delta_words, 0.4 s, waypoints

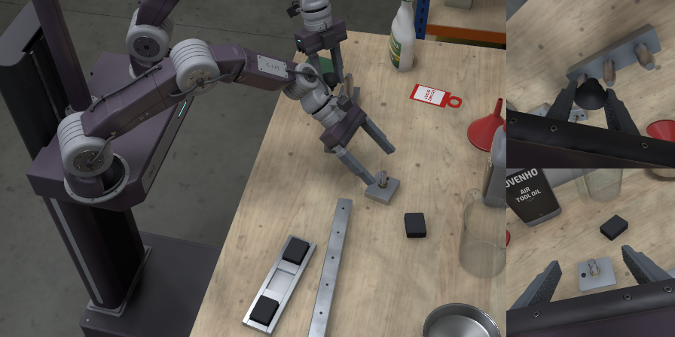R 197 1229 1050, 65 64 -40, -52 0 -85, 94. L 100 1163 1260, 16 94 -30, 88 0 48, 42. Camera 1321, -6 76 65, 100 7 0

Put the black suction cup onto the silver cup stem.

R right 1 down 73 tipaway 0 L right 0 close 3
